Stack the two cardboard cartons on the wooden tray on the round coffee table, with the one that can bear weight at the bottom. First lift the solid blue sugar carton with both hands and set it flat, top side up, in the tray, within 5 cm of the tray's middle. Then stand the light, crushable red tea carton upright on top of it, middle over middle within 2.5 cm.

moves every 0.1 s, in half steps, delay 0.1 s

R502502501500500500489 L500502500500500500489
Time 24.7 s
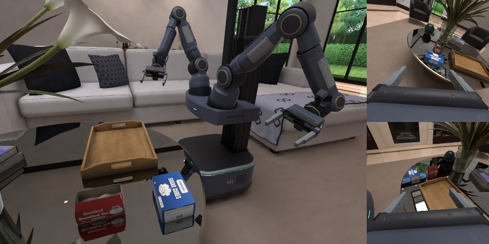C522 R456550504494543410400491502110e487460587 L580569391415540465454477586110e588482420

R502506494501502498500 L494502498
R504512483501504496478 L485506493500502500477
R509520468502506491500 L473512485500504497500
R512528452503508487479 L460518476500506494488
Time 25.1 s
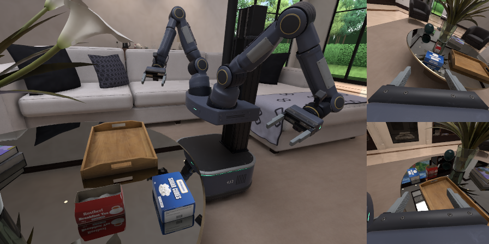C522 R457551501494544410400493504090e486460586 L578570390415540466455477586087e587482420

R515536436504512483500 L445520469500508494500
R519544422507514480489 L434524463501508493489
R523548417508516478500 L430528459501508493500
R524548416507516477488 L428528458501510493488
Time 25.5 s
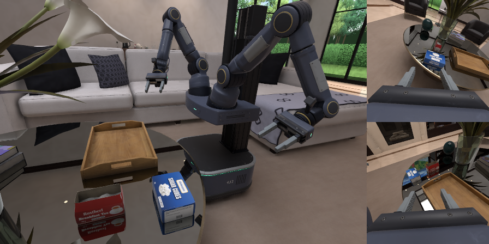C522 R460559485492549413401507513065e478463574 L565575382415544471459479589064e582482418

R525548411507518477500 L425528455501510493500
R522546412508518478489 L427528456501508493489
R524548410507516477500 L427528456501510493500
R524546413507516477488 L427528456501510493488
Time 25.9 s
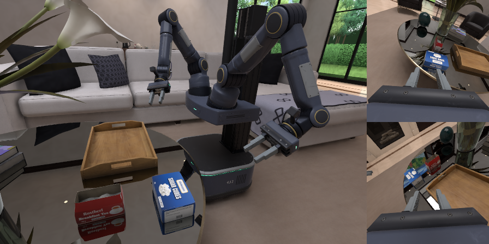C522 R465570465491555417406523526042e474468553 L549581372416549478465480591042e575484413

R523546414507518477500e527524410 L428528458501508493500
R525546411507518477489e544526404 L427526456501508493489
R524546413507516477500e551528409 L427526456499510492500
R523546414507516477490e548532418 L428528458499510492490
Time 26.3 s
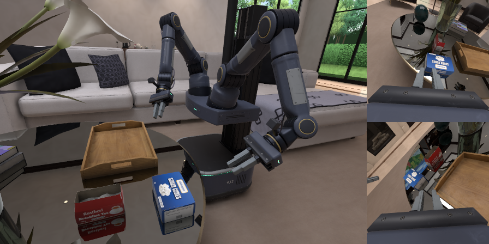C522 R470580446491561421416538539020e479476532 L532587363417554485471481594019e568488409

R521546413508518478500e544538427 L428528458501508493500
R522546412508518478491e536546433 L428528458501508493493
R524546413507518477500e524552444 L428528458501510493500
R524546416507516477500e509560452 L431528460501510493500
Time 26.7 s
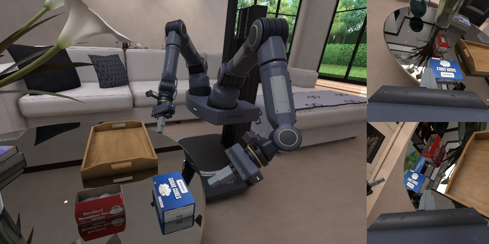C522 R475590426493567426430549552000e487486514 L516593353419559491476482595000e560495404

R522550422507516477500 L439534470501510493500
R518554432505518478500 L450542481499508492500
R515558445507516480500 L462548492499508492500
R512554461506512481500 L477546502500508494500
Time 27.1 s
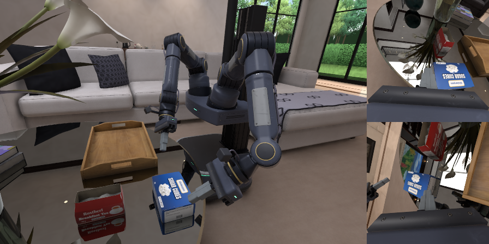C522 R480602409496572431446557562000e486502505 L503602347423563498483482597000e551505399

R505544475502510486500 L489542507500506497500
R503532487502508491500 L495530509500504497500
R502518494501504496500 L499516507
L500506503
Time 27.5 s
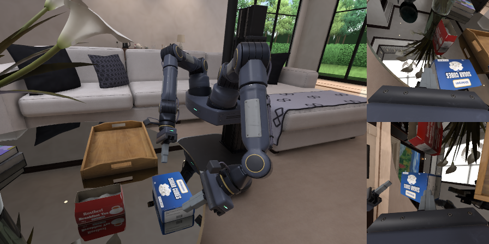C522 R481611404499575433457560568000e483515502 L501610348424566501487482598000e548512397

R500500503498500499500
hold
hold
hold
R501514496 L498514506
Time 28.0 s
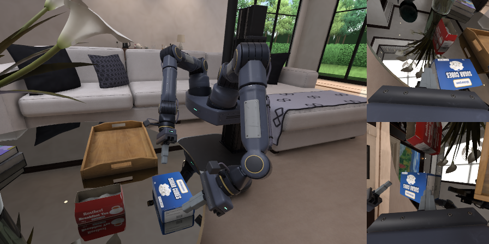C522 R481611404499574433457560567000e482516502 L501610348425566501486483598000e548512397

R501530493 L494530510
R502546491 L494544513
R503550487 L494550516
R506542484 L494542519
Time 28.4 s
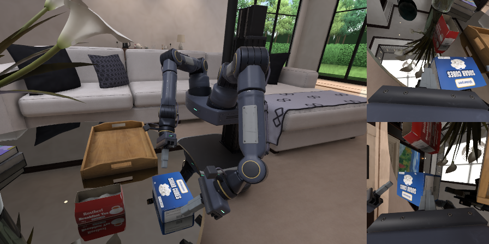C522 R481617403499574433457560567000e482522500 L500616350425566501486482598000e548516396

R507528482 L493526520
R508514481 L495512522
R507506482 L495506522
R507500485 L494500516
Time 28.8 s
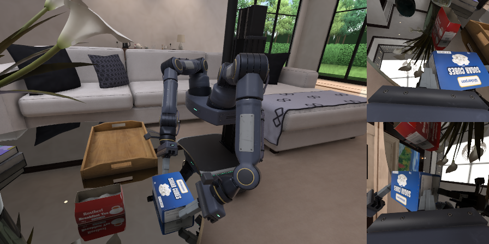C522 R483624399499574433457560567000e483531498 L498622354425566501486483598000e548519395

R506500487 L493502518
hold
hold
hold
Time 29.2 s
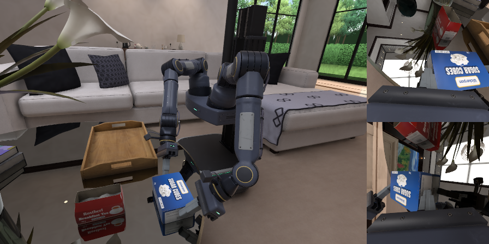C522 R483624398499575434457559568000e484532498 L498622354425566499484484598000e548518396

R508492488 L492492519
R508478488 L492480519
R508448488 L490450518
R504416485 L489424517
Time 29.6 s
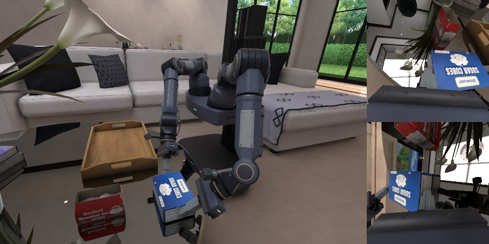C522 R483622398499576435457558569000e484531498 L499620354426567498484485598000e548516396

R506396487 L489406517
R509398486 L490408518
R509414486 L490424515
R508438488 L489448517
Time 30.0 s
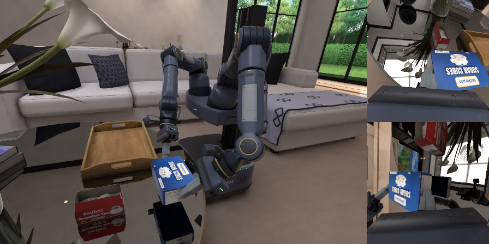C522 R483603398498576435457558569000e483517501 L499601354426567498484485598000e548501401

R506462487 L489472517
hold
hold
R509488486
R508488488 L489496519
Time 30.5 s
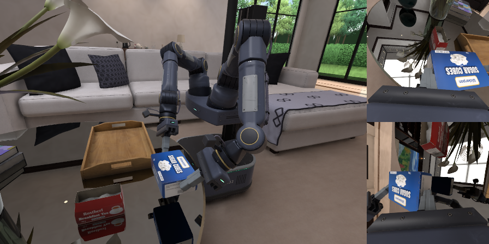C522 R482599398498576435457558569000e482513502 L499596354426567498484485598000e548496403

R501488498493502499500 L480496527505506504500
R490486512493504499500 L466498540505510504500
R477486530493506499500 L448498558505512504500
R466488547493510499500 L432496574505516504500
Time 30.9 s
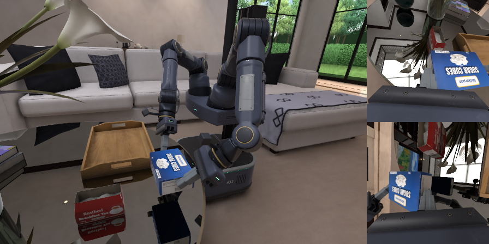C522 R480599402497576435459558570000e482510503 L495596358426567500486485598000e548496404

R457488560493512499500 L421496585505518504500
R453488568494512500500 L416498594505520504500
R449490570494514500500 L413496597505520504500
R448490571493514499500 L412496598505520504500
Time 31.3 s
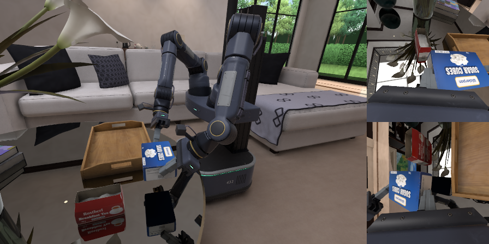C522 R469598418490576436466558574000e482499508 L480597373426567508496484599000e542493406

R449490570493514499500 L413496599503520503500
R449490570494514500500 L413496599503520503500
R450488565494514500500 L417496595506518502500
R447490565494514500500 L417496598506520502500
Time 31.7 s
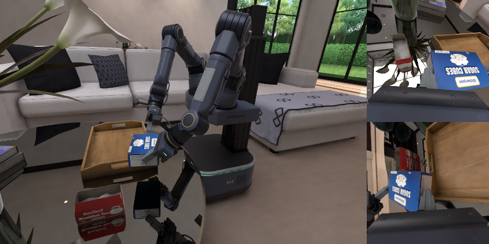C522 R458598437483576437474558577000e484490513 L463596390427567516507485599000e535491409

R446492567494514500500 L415496601505520504500
R446490567493514499500 L416498602505520504500
R449490564493512499500 L422496599506520502500
R446492567494512500500 L419496602506520502500
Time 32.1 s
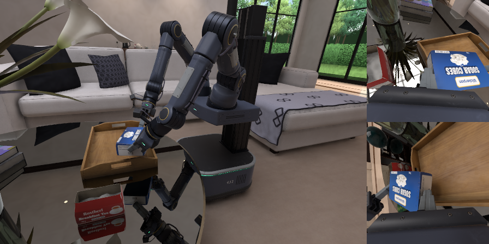C522 R446598454476576439483558580000e481486518 L446597407430567524518484597000e526492412

R444494566493514502500 L420498600505518504500
R446498561493514502500 L422504599505518504500
R449512557494510500500 L428516594504516501500
R448528555494508500500 L431532594504516501500
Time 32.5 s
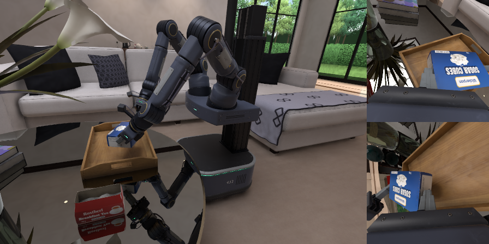C522 R434599471470576442491558581000e476484525 L429598424433567531528484595000e514495416

R450546552494508500500 L438550589505514504500
R453556547493506502500 L443560583505512504500
R460558535493504502500 L453562571
R468554525 L464558561504508501500
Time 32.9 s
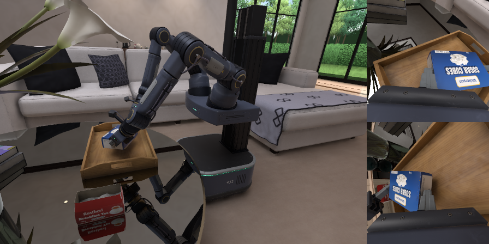C522 R424612484467576444496558581000e466492528 L416610439435567535534484593000e502507420

R480544512 L478546547
R487530500 L489534535
R495514490495500503500 L496518526
R498504487 L499508523
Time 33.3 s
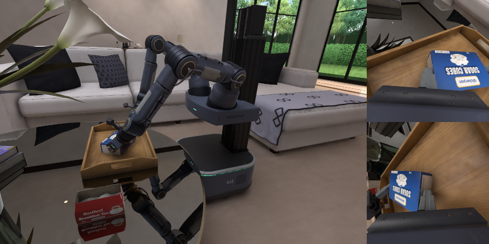C522 R420621489466576444497559581000e459502529 L412620443435567536535484592000e496517421

hold
hold
R499502492 L500502516
R500500497 L499500510
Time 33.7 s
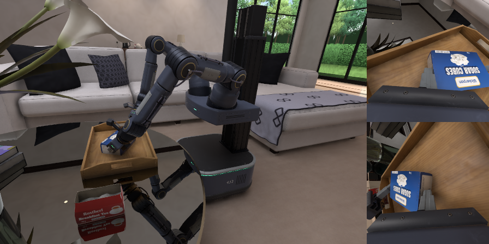C522 R420621489465575444497559581000e459503528 L412620443435567536535484592000e496518421

R502494510 L497490497
R505482522 L494476482502504501510
R507462532e506454526 L495452469502500501506
R508444531e514438533 L499436467502498501521
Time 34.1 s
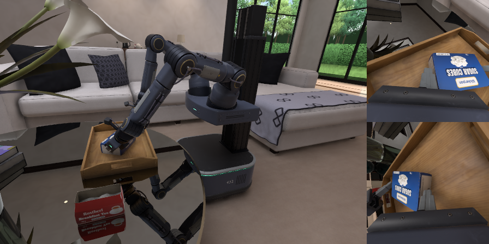C522 R421618492465574443496560580000e458501530 L411616441435566538537483591000e495517422

R514430533e522426542 L506430458499494502500
R524430536e528422547 L518440447496490502535
R536442535e530432541 L534462432495482503500
R543456536e530444533 L547482414493474505540
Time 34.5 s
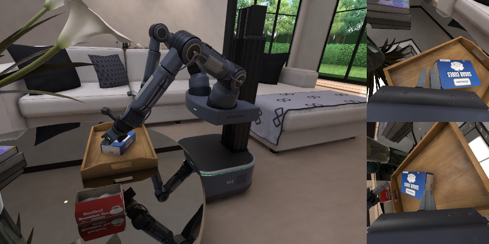C522 R425603500465574443496560580000e463487537 L413602430432566533531485594015e500505422

R539472531e525460523 L553494406493472505535
R527486520e517474514 L555496407493472505538e562488464
R517496511 L557496404493470505500
L556496406493470505527
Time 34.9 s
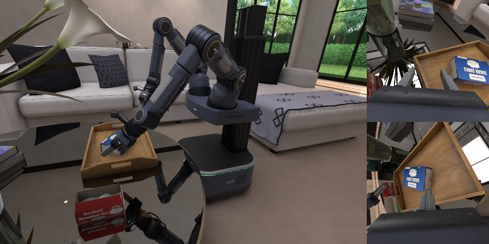C522 R432598505465574443496560580000e468479541 L425601409425564514510490599072e513502413

L559498403492470506500
L558498407492470506516
L558500407493470505500
L554502412493472505500
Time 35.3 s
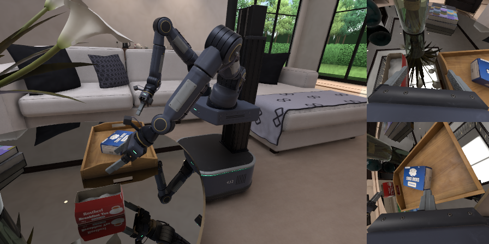C522 R433598505465574443496560580000e468479541 L438600388421561493487495599105e528503405

L550512416492474504500
L544522427492476504500
L530524452495482503500
L520522470497488503500
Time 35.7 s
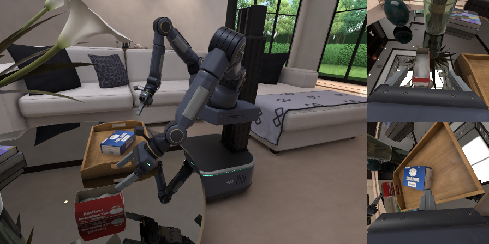C522 R433598505465574443496560580000e468479541 L448603371422558475469500595105e531504404

L509512486
hold
hold
hold
hold
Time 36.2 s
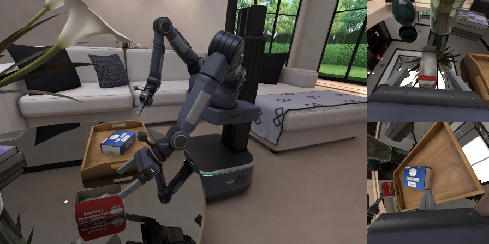C522 R433598505465574443496560580000e468479541 L449605368423557472466500594105e530506403

hold
L499500504
R500502503
hold
R502502501 L502500501
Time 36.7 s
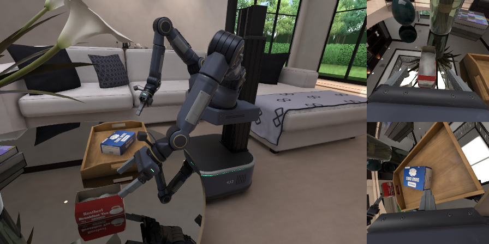C522 R433598505465574443496560580000e468479541 L449605368423557472466500594105e530506403

hold
L499502502
L490514497
L478528492498500499488
L463544487
L455552485500502500500
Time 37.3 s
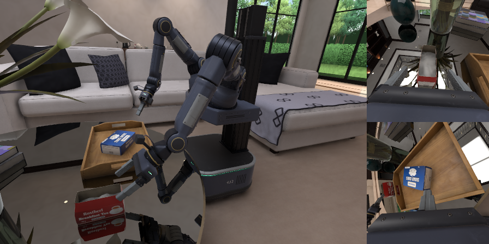C522 R433598505465574443496560580000e468479541 L446608367423557472466500594105e528509403

L459548486
L468536488500500500488
L478522495
L488512495
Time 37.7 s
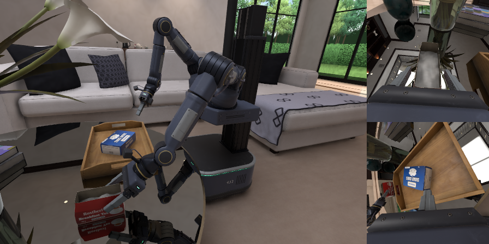C522 R433598505465574443496560580000e468479541 L438619364423558473467500594081e523522401

L496506499
hold
hold
L500498500499500502484
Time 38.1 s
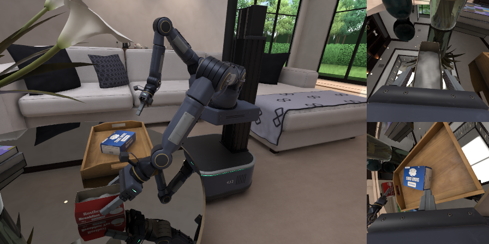C522 R433598505465574443496560580000e468479541 L436620363423558473467500594081e522525401

hold
hold
hold
hold
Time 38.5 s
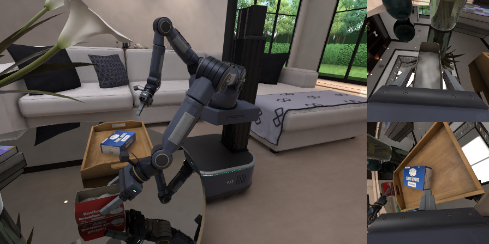C522 R433598505465574443496560580000e468479541 L436620363423557473467500594075e522525401

L502500501500498500497
hold
hold
hold
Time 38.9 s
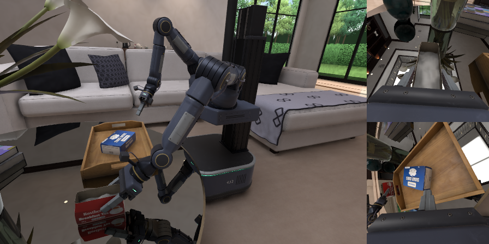C522 R433598505465574443496560580000e468479541 L436620363423557472466500594066e521524402

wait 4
L503502500
hold
hold
hold
L502494501
L502482501
L499456502
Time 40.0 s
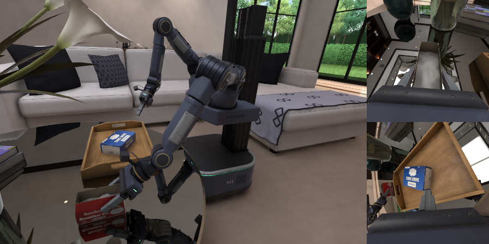C522 R433598505465574443496560580000e468479541 L436620363423557472466500594066e521524402

L499434502
L499420502
L499418502
L499432502
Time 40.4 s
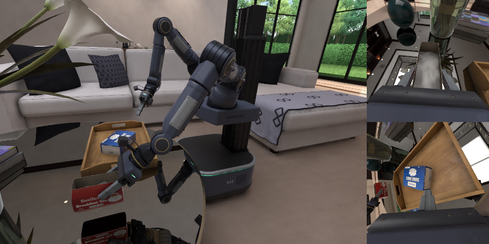C522 R433598505465574443496560580000e468479541 L436605363423557472466500594066e524513403

L500456503
L500478503
hold
L502500501
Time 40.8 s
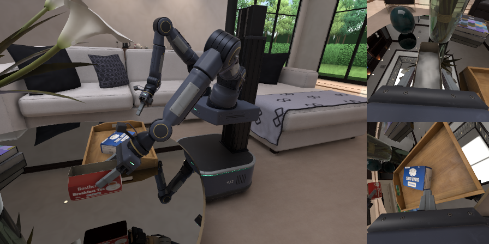C522 R433598505465574443496560580000e468479541 L436597363423557472466500594066e527506404

hold
L500500503500502500500
L497500516500504500500
L496500533499506502500
L491498558499512502500
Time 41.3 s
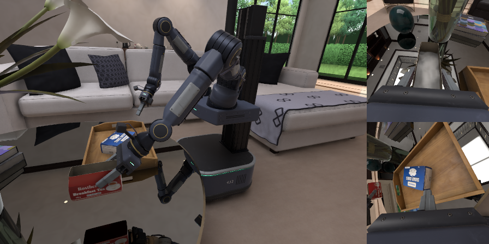C522 R433598505465574443496560580000e468479541 L436597364423558474468500595066e528506404

L487500578500518500500
L482498595500522500500
L482500602500524500500
L481500607500524500500
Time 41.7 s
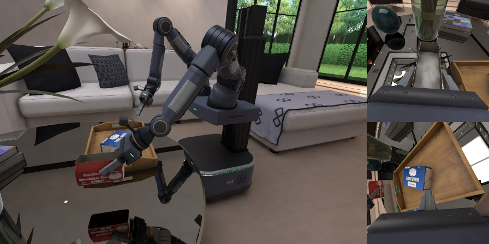C522 R433598505465574443496560580000e468479541 L433597380420557483480500598066e525502407

L481500607500524500500
L482500605500524500500
L482500608500526500500
L482500608499526502500e484494513
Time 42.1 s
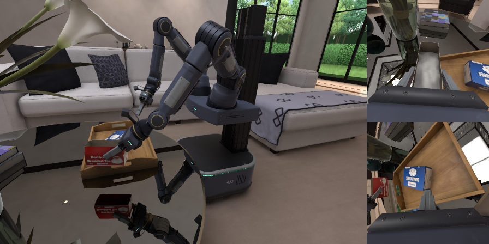C522 R433598505465574443496560580000e468479541 L429597403418558498498500600066e520499410

L481500609500526500500
L481500609500524500500
L481500609502524501500
L482502605502524501500
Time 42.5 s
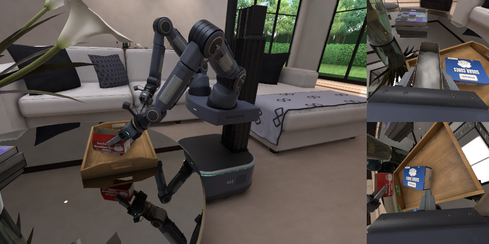C522 R433598505465574443496560580000e468479542 L425596427419558514517501599066e514498414

L482502605500524500500
L482504605500522500500
L482510602500520500500
L484518584500514500500
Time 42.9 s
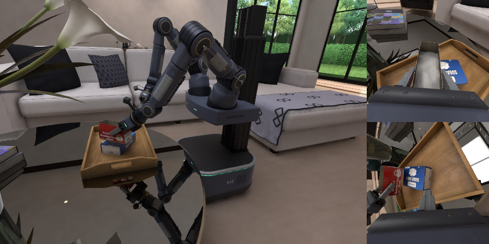C522 R433598505465574443496560580000e468479542 L421597450423557528534500594066e506499420

R502502501 L490526568500510500500
L494528545500506500500
L496526523e485516506
L499518510
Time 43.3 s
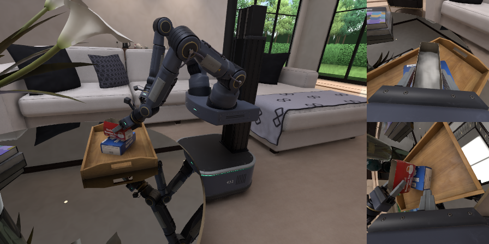C522 R433598505465574443496560580000e468479542 L418602465426558534542500591066e497503426

L502508501
L502504501
hold
hold
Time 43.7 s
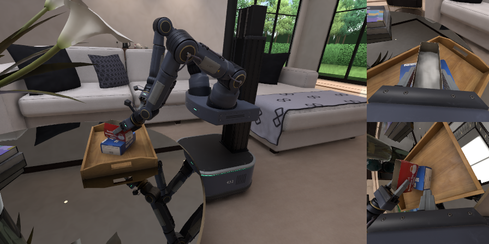C522 R433598505465574443496560580000e468479541 L418604466426557534542500591066e496505426

L500502500500500500525
hold
hold
hold
hold
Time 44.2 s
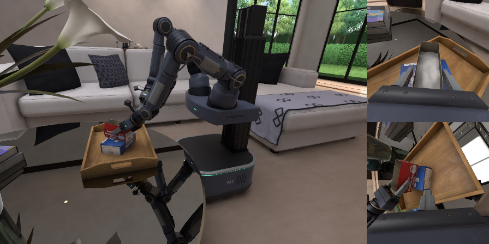C522 R433598505465574443496560580000e468479541 L418605466426557534542500591083e496505426

hold
L504498501500500500514
L508494499
L518482491
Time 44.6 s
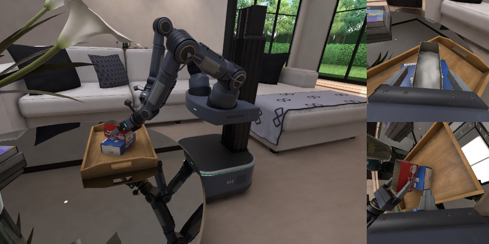C522 R433598505465574443496560580000e468479541 L418604466426558534542500591105e496505426

L533468486
L545450481
L558436475
L564428473
